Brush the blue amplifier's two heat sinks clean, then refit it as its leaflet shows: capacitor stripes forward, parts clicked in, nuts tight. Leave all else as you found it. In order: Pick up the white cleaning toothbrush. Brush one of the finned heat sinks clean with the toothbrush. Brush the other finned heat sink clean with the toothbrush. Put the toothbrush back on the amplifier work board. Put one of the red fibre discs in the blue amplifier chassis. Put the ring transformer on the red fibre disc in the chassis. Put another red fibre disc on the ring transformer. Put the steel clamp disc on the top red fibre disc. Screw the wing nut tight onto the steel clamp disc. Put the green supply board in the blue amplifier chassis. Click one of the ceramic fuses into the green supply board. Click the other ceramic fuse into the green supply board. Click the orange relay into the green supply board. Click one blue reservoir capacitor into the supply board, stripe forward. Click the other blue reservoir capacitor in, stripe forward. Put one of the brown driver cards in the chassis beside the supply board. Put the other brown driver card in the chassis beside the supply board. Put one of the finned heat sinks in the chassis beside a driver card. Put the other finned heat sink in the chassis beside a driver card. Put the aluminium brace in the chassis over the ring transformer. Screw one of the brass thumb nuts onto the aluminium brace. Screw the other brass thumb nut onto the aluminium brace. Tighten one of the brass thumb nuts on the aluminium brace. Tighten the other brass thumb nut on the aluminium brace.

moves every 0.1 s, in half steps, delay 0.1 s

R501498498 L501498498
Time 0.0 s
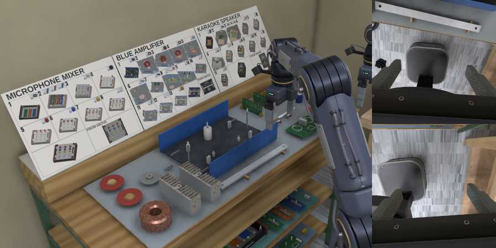C531 R648674555500600500568500573110e689594491 L567670520500600500569500573110e571600442

R501492498 L501494498
R501480498e500482500 L501480498e500482500
R499462496e500464500 L499462496e501464498
R499450496e500456500 L499450496e501454498
R501446496e501456498 L499448496e500456500
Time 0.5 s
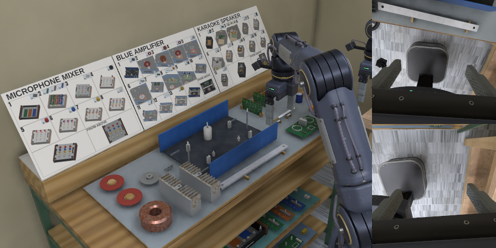C531 R648670555500600500568500573110e689591491 L567666520500600500569500573110e571596442

R501452498e500458500 L501452498e500458500
R501456498e499458502 L501456498e500458500
R499466498e499458504 L501466498e499460502
R499482496e499468504 L501482496e498470501
hold
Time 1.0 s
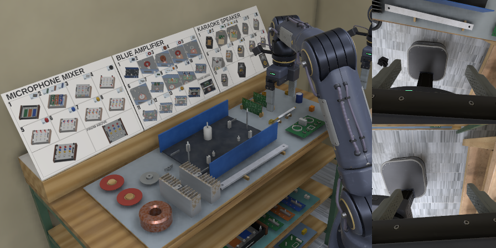C531 R648657555500600500568500573110e689579491 L567653520500600500569500573110e572585442

hold
hold
R501496498
E501500
E514504
E542510
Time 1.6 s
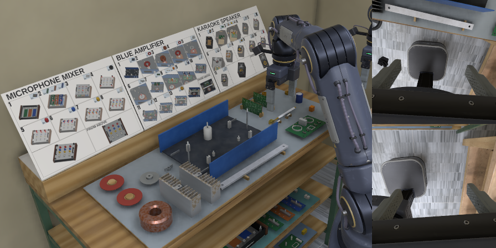C531 R648658555500600500568500573110e689578492 L567653520500600500569500573110e571583442

E574518
E598524
L499498497 E601524
E581520
hold
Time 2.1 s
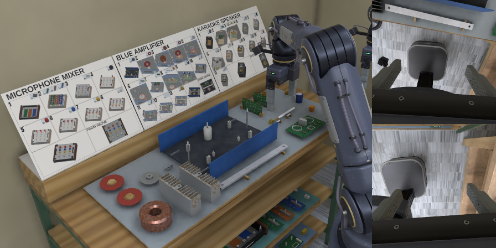C531 R648658555500600500568500573110e689578492 L567653520500600500569500573110e571583442

hold
hold
hold
hold
hold
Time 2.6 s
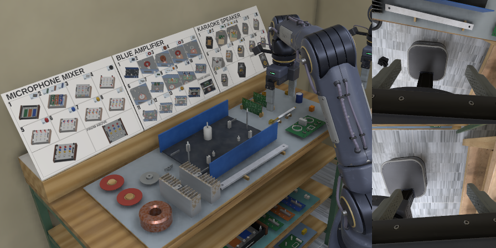C531 R648658555500600500568500573110e689578492 L567653520500600500569500573110e571583442

hold
R497496508
R494494522
R487492548
R482492569
R478494579
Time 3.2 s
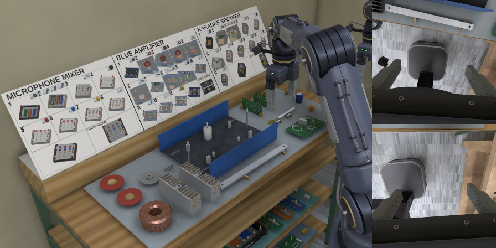C531 R646656563500600500568500573110e687578497 L567653520500600500569500573110e571583442

R478496576
R486502555
R492508529
R498506510
hold
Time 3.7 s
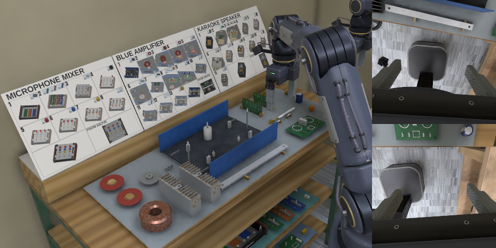C531 R642657577500600499568500573110e679580511 L567653520500600500569500573110e571583442

R500498497
hold
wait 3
R500496494
hold
hold
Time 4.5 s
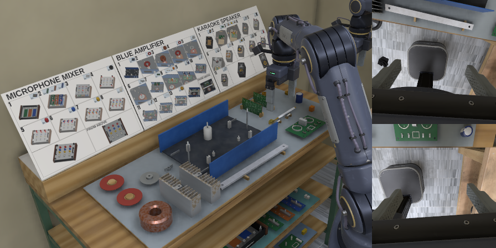C531 R642657578500600500568500573110e679580511 L567653520500600500569500573110e571583442

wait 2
L495498494
L482498490501500499500
L469500485502500496500
L458502479502500496500e474504484
L447502473502500496500e467504479
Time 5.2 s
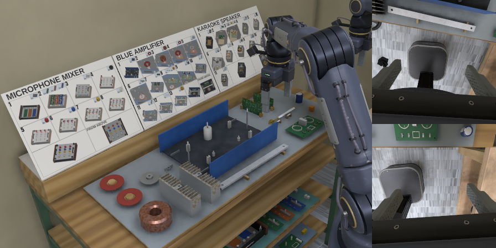C531 R642657577500600500568500573110e679580511 L562654518502600500569498573110e570583441

L435500466502500496500e461504471
L428500458503500494500e460502466
L419504450503500494500e459504459
L413504439503498494500e460504452
L411504432504498496500e463506447
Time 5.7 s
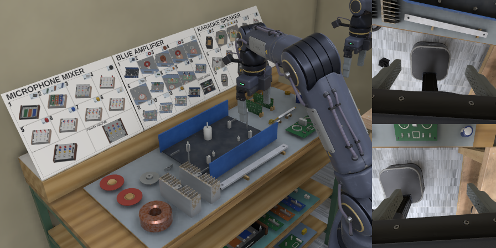C531 R642657577500600500568500573110e679579511 L544655508506600503568494573110e560584432

L409504424504500496500e465504440
L409506415504500496500e471504437
L412504407504498499500e478504433
L419504400504498502500e486504433
L425504397e493502435
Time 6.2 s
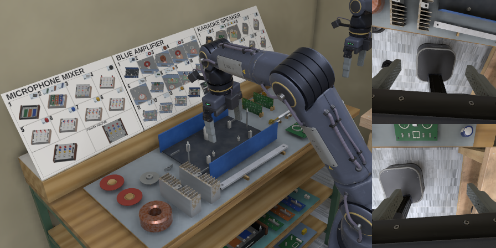C531 R642657577500600500568500573110e679580511 L520656487509599507567489573110e552585416

L432504393501500501500e499500438
L439504392501500504500e507498441
L448504390500500506500e516496444
L458502391497500506500e520496451
L466500397496500504500e521496458
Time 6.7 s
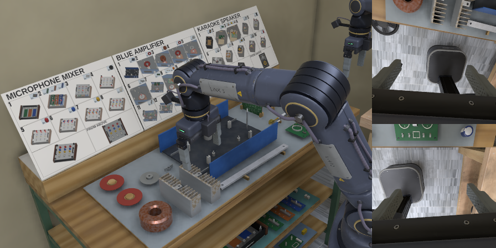C531 R642657577500600500568500573110e679580511 L504657459506599509568490573110e553585399

L472500400494500505500e524494464
L480500406494500505500e525494468
L488500418494500505500e525494474
L491500426494500503500
L495498436494500503500
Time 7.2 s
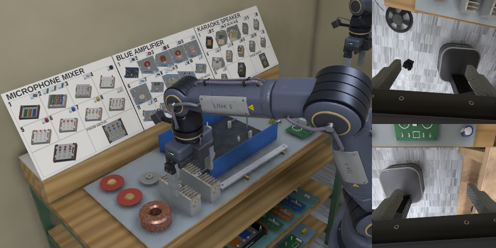C531 R642657577500600500568500573110e679580511 L497658434502600504568496573110e560583390

L497498448494500503500
L500498459
L501498469496500501500
L502498482
hold
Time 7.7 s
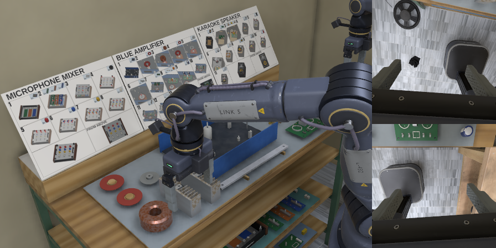C531 R642657577500600500568500573110e679580511 L497658424500600501568499573110e564581388

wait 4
L503498497
hold
hold
hold
B502499499
B511497497
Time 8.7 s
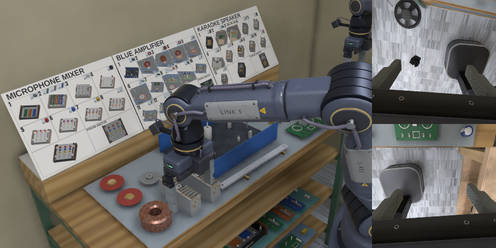C531 R642657577500600500568500573110e679580511 L497657423500600500568500573110e565581388

B525494494
L498500504 B539491491
B550488488
B556487487
B558486486
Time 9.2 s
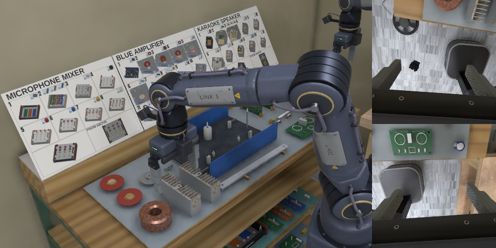C531 R637657590500600500570500571110e673580523 L488657439500600500570500571110e555581403

B557486486
R503498497 B551488488
B540491490
B529493493
B515496496
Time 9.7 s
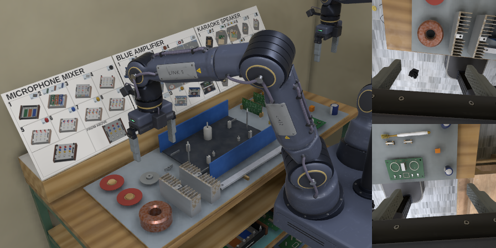C531 R628657614500600500573500568110e662580545 L473657471500600499573500568110e539581431

hold
hold
hold
hold
hold
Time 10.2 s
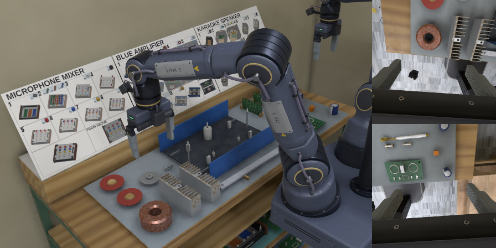C531 R628657616500600500574500567110e660580548 L472657474500600500574500568110e537581435

hold
hold
hold
hold
R497504500500492500500 L506500511504500496500
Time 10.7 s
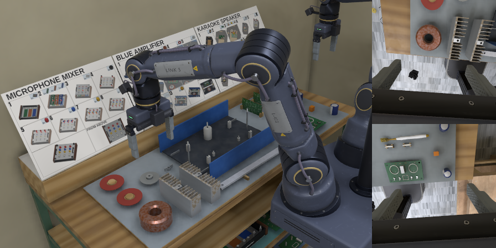C531 R628657617500600500574500568110e660580548 L471657474500600500574500568110e537581435

R493514502500480500460 L514500526511498488460
R483528504500464500460 L524502551519496479460
R475544507500450500460 L534504576528496472460
R465560512500438500460 L542506600534496466500
R458572513500430500460 L548504614536494463460
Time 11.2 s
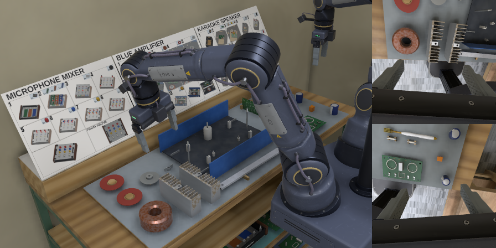C531 R623665619500600500550500587081e658581552 L477658487517597516570477568093e532583435

R457574515501428501460 L550504618538494464460
R457576515501428501472 L550502618538494464461
R457578515501428501500 L550502618538496464500
R455580516500428500500 L548502619538496464500
R457580515500430500500 L547504618538494467500e440546516
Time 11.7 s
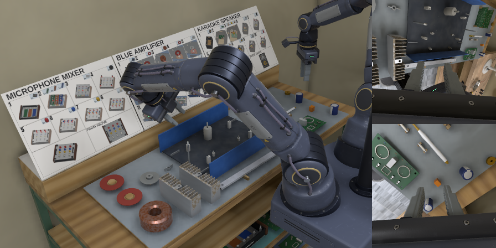C531 R611685623500600500486500599032e652587566 L489660519545576546552435555032e518590439

R460578512501432501500 L545504617538494467500e437554516
R467572510501438501500 L545502617539494465500
R474562508501448501500 L545502617539494465500
R483544506501466501500 L545506614541492467500
R493528502500482500500 L544508610541492467500
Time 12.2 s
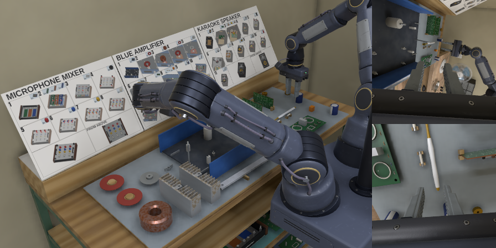C531 R602705626500600500436500577032e645597580 L501661550561539569525408530032e502605445

R499512499500492500500 L539508597539494468500
L531510582535494473500
L520512553526494480500
L511514529516496488500
L503508511
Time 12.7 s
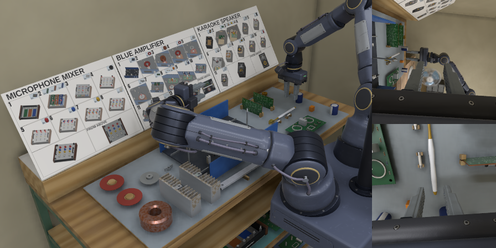C531 R601707626500600500432500573032e645600583 L509664571562502578501400502032e488629455

L503502503
hold
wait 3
R500500500
R501500501
hold
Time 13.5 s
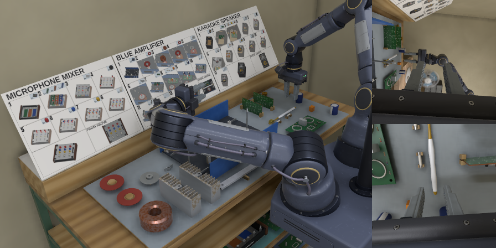C531 R601707626500600500432500574032e645600583 L509664573562500579500400500032e487633456

hold
hold
R501510499
R501522496
R501540496
R500550497
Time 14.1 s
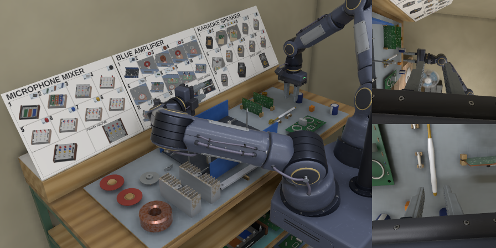C531 R601710626500600500432500573032e644601584 L509664572562500579500400500032e487633456

R500550497
R501544496
R501530496
R501516499
R501506501
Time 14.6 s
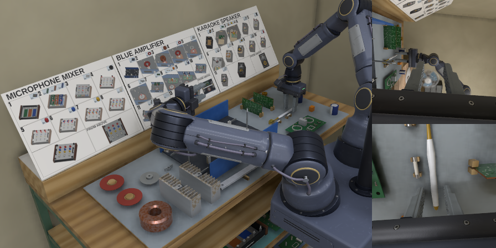C531 R601722626500600500432500574032e641606588 L509664573562500579500400501032e487633456

R500504500
hold
hold
R501498499500500500468
hold
hold
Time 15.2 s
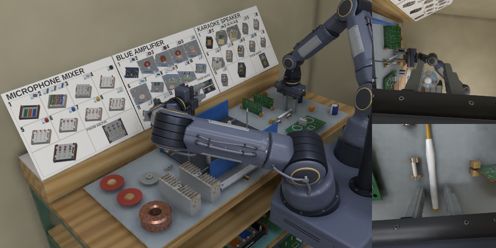C531 R601723626500600500432500573032e641607589 L509664573562500579500400500032e487633456

hold
hold
hold
hold
hold
R501486499
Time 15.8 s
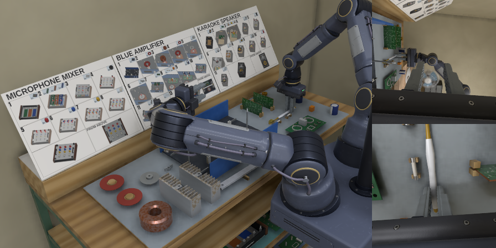C531 R601723626500600500432500574010e641607589 L509664573562500579500400500032e487633456

R500472497501502501500
R490460491501512501500
R478454483500524500500
R456450471499536499500
R439446461499548499500
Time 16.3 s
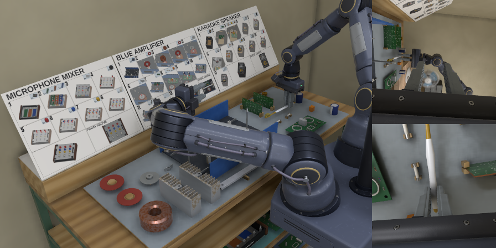C531 R598714624500600500441500581010e641603585 L509664573562500579500400500032e487633456

R428446451500554500500
R425446448499554499500
R424448447490554499500
R425450446480552498500
R428454443463548499500
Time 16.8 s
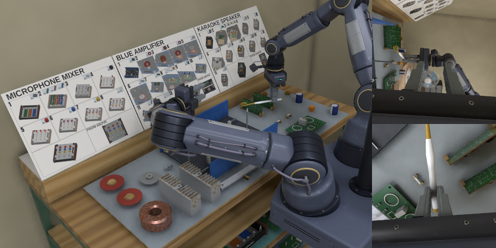C531 R580702613501600498481502598010e631596578 L509664572562500579500400500032e487633456

R429456444450544501500
R431458445444542506500
R429456444442542510500
R426454444443544516500
R427452447444544520500
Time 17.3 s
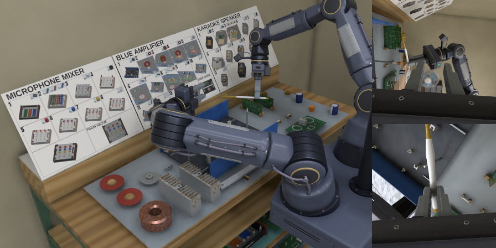C531 R561690598490590458520543588010e624602582 L509664573562500579500400500032e487633456

R424452450447544525500
R424452453450544528500
R424452456452544532500
R423450457454546536500
R424450461457546542500
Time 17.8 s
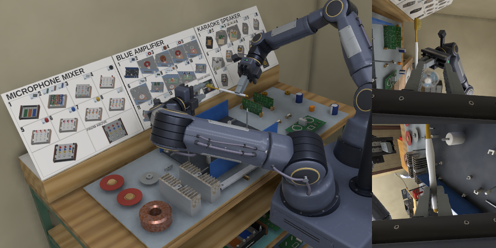C531 R538676584447552433532585541010e628607588 L509664572562500579500400500032e487633456

R430452467460546544500
R442460475467542543500
R454466480472538540500
R470476486482530529500e530564535
R484486494490520518500
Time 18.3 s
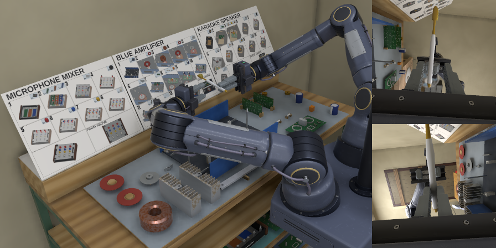C531 R522665576414506449506600503010e637618595 L509664572562500579500400500032e487633456

R496494496496510510500
hold
hold
hold
L507498507
R501498499 L516498518
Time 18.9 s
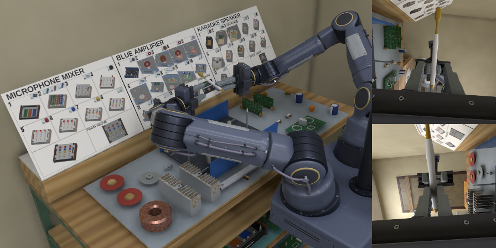C531 R521664576411499455499600500010e641624599 L509664572562500579500400500032e487633456

L528498531
L535498539
L536498541
L531496534
L521496522
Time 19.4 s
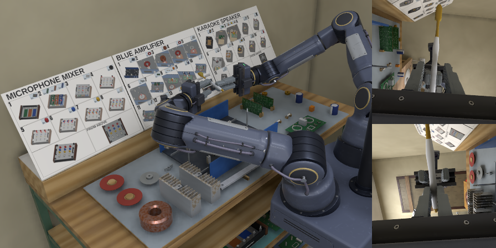C531 R521664576411499455500600500010e640624599 L515664581562500578500400500032e487634462

L513498512
hold
L503500500
L501500499501500501468
hold
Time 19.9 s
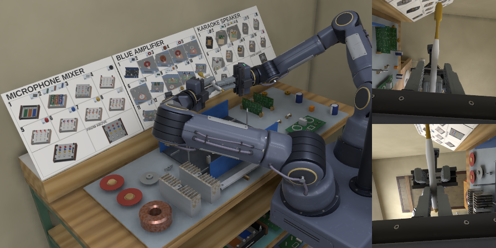C531 R521664576411499455500600500010e641624599 L518664584562500578500400500032e487635465

hold
hold
hold
hold
hold
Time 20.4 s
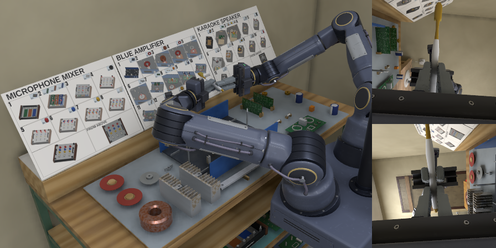C531 R521664576411500455500600500010e641624599 L518664584562500578501400500012e487635465

hold
hold
hold
R501498499500500500524
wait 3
L501498499
hold
hold
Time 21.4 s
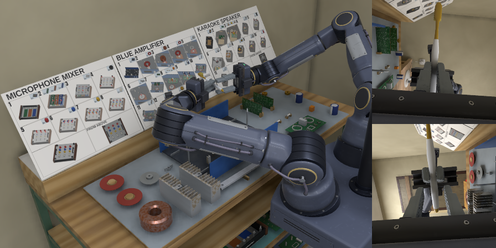C531 R521664576411500455500600500034e640624599 L518664584562500578501400500010e487635465

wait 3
R510498501
R520498507
R539500516501498499500
R556502524504498496500 L503498497499502501500
R578508533509498487500 L498502490495504506500
